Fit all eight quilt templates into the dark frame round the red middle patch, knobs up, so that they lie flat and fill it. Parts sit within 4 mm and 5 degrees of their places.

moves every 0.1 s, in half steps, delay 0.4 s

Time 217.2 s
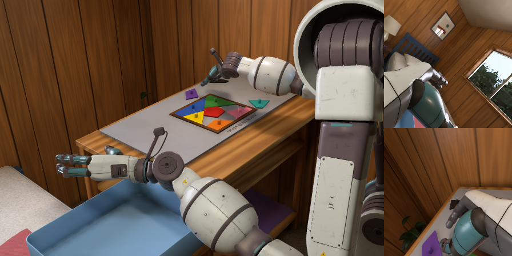C529 R513697728432569526540505592014t521534653i523582655m509554593e636666628 L425657505433519572575516565119t521514652i530370654m506370654e564682410

R542502600500470500500e505418567
R537506587500474500500e492428554
R530512571500482500500e479446540
R519522542500490500500
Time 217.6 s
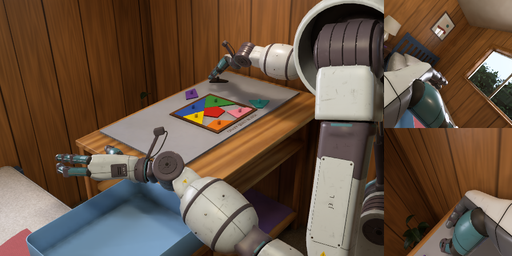C529 R520697749429570510519505598014t521534653i523582655m509554593e642651642 L425657505433519572574516565119t521514652i530370654m506370654e564682410

R509520517
R502514502
R500506500
hold
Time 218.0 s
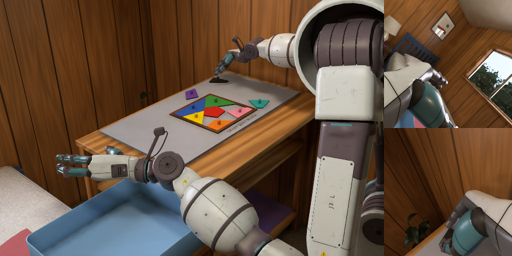C529 R527699763428570500505505600014t521534653i523582655m509554593e638639651 L425657505433519572574516565119t521514652i530370654m506370654e564682410

hold
R502514502t500501500
R506524502t500504500i500496500
R504528500
R502522502t500504500
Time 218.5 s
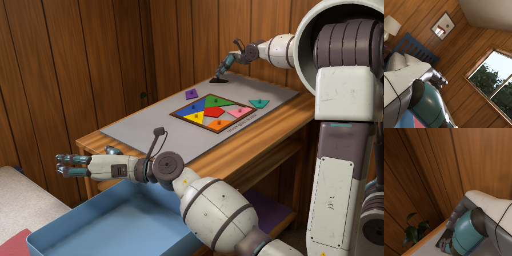C529 R527701763428570500505505600014t521534653i523582655m509554593e637640651 L425657505433518572574516565119t521514652i530370654m506370654e564682410

R500514502t500503500i501496500
R500504500t500503500
Rt499503500i500496500
Rt500503500i500496500
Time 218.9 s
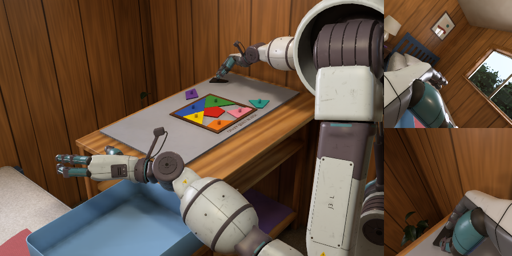C529 R527706763428570500505505600009t522537653i523579655m509554593e635641650 L425657505433519572574516565119t521514652i530370654m506370654e564682410

Rt500503500i500496500
Rt500504500i500496500
R500490500t500501499i500498499
R500480500t501507498i501493498m500500497
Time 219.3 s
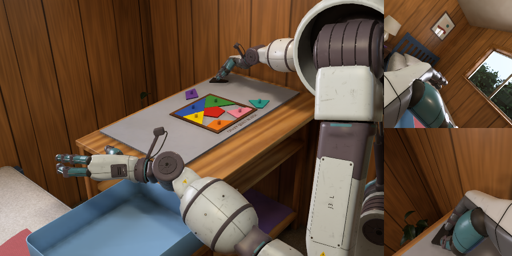C529 R528707764428570500505505600004t521541653i524575655m509554593e635641650 L425657505433518572574516565119t521514652i530370654m506370654e564682410

R500464500t501512496i502488496m500499496
R500458494500502500500t501513496i502488496
R496464472500510498500t501513496i502488496m500500496
R492478449500518498500t502513496m500500496
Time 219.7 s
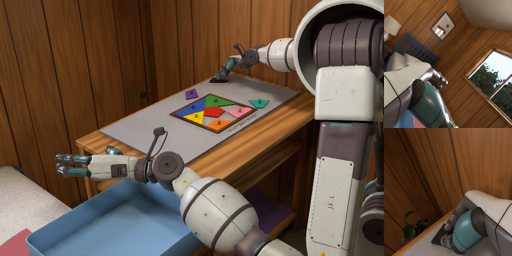C529 R528705764428570500505505600002t521542653i524573655m509554593e636641650 L425657505433519572574516565119t521514652i530370654m506370654e564682410

R489484435500524500500m500500496
R485490417500532500500m500500496
R482498400500540500500e503578434
R481502388500546500500m500500496e486582427
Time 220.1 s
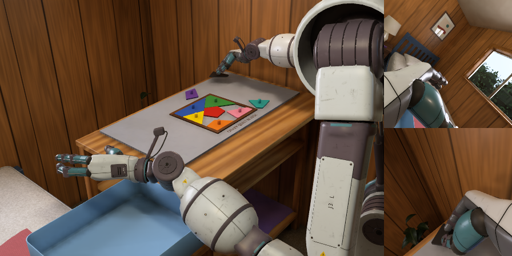C529 R527698760429570504510505599000t521543652i524572654m509554588e643643648 L425657505433519572575516565119t521514652i530370654m506370654e564682410

R479500384500548500500e466578423
R477504382498548500500m500501497e450574422
R475504382498548500500e436566423
R475506382498548500500e426560424
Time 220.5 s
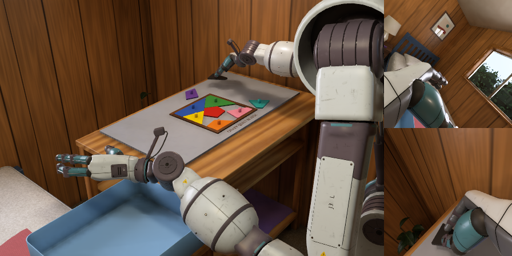C529 R525696745431570518530505595000t521543652i524572654m509554583e646654639 L425657505433519572575516565119t521514652i530370654m506370654e564682410

R473504382500548500500t503513497m500501498e418550425
R474504380498548498500e410540427
R471504381498548498500e404532426
R471504381498548498500e399524428
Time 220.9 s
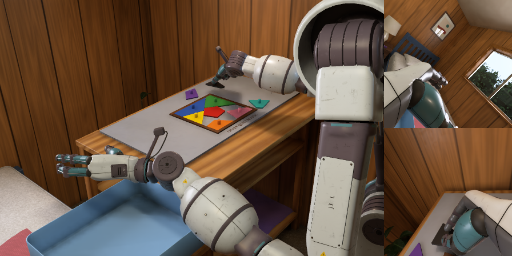C529 R521696718443570542564506577000t521543652i524572654m509555580e634673619 L425657505433519572574516565119t521514652i530370654m506370654e564682410

R471506381498550498500e397518428
R471502383498550500500e395508429
R471504385498548500500
R474504400498542498500e402500418
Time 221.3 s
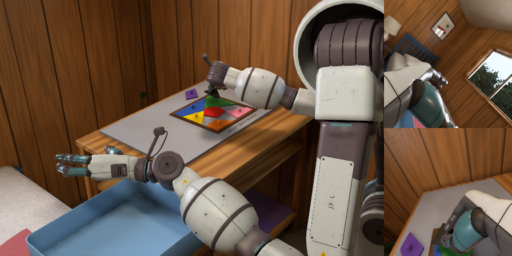C529 R517696694460570559586507550000t521543653i524572654m509556578e616680603 L425657505433518572574516565119t521514652i530370654m506370654e564682410

R479508416498536498500e402500392
R482510428498532498500e407494382
R483518438498524498500e429490408
R488528455500518498500e456490442
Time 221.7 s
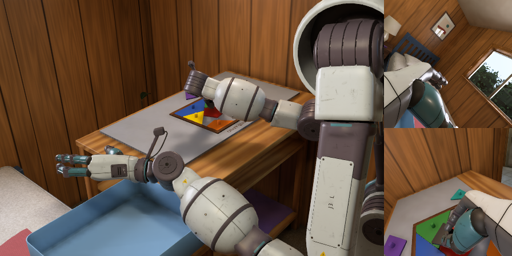C529 R514696674479570568597508522000t521543653i524572654m509556578e601681592 L425657505433518572574516565119t521514652i530370654m506370654e564682410

R494532479e482496476
R496522496e496498500
Re504500506
hold
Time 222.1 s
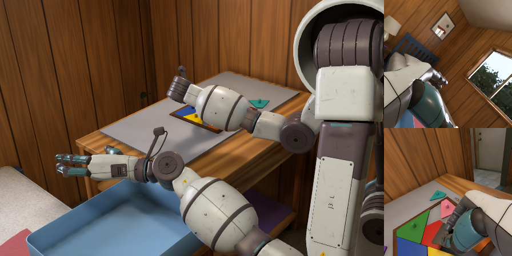C529 R511698658495571570600507500000t521543653i524572654m509556578e584681571 L425657505433518572574516565119t521514652i530370654m506370654e564682410

R498500498
hold
hold
hold
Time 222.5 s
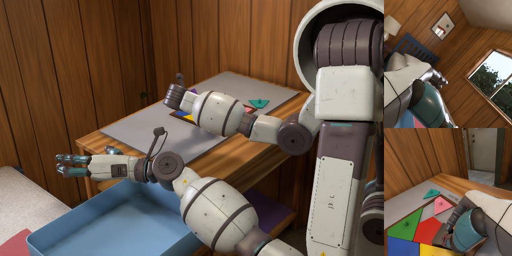C529 R511703656498571571600507495000t521543653i524572654m509556578e582680568 L425657505433519572574516565119t521514652i530370654m506370654e564682410

R500502500500502504500
R500504500499504508500t504513496e502502502
R500506500497504508500
R500510500e505502508
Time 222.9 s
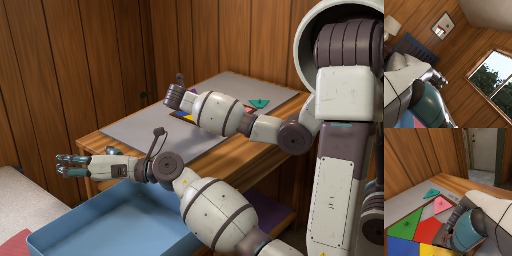C529 R510703655498571571600507496000t521543653i524572654m509556578e582680568 L425657505433519572574516565119t521514652i530370654m506370654e564682410

R500510500e505500508
R500512502e507500509
R500512502e507500509
R500510502e507502509
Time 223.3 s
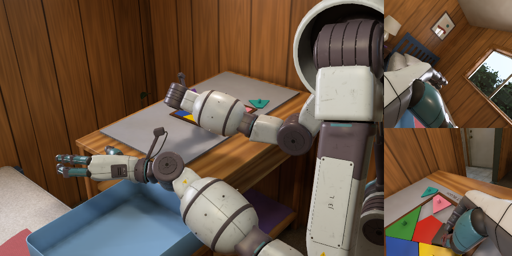C529 R510705655497571570599511493000t522543653i524572654m509556578e582681568 L425657505433519572574516565119t521514652i530370654m506370654e564682410

R500500500e500500498
hold
R500500502
hold
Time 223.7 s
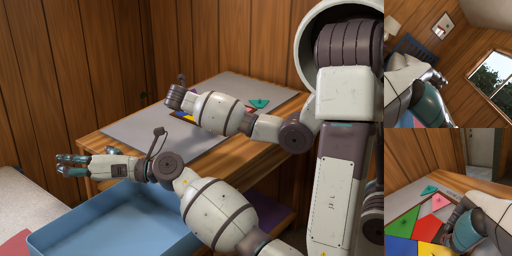C529 R510706655496571570599512493000t523543653i524572655m509556578e583680571 L425657505433518572574516565119t521514652i530370654m506370654e564682410

R502502502
L500498500
R502500502
R502494502
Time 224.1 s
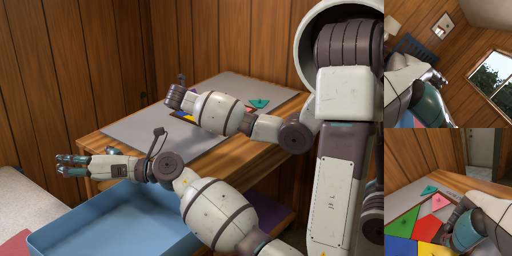C529 R510706655497571570599511493000t523543653i524572655m509556578e583680570 L425657505433519572574516565119t521514652i530370654m506370654e564682410

R502488502t501513496e497500492
Re495500490
hold
hold
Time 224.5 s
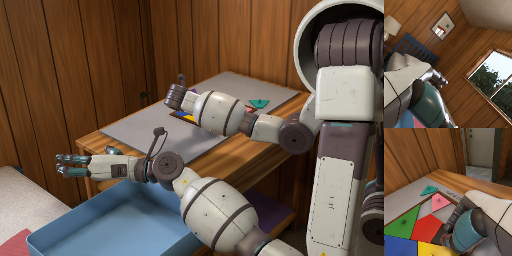C529 R510706655497572570599511493000t523543653i524572655m509556578e583681570 L425657505433519572574516565119t521514652i530370654m506370654e564682410

R498498500502500500500
hold
R500500500500498498500
R500500498500492494500
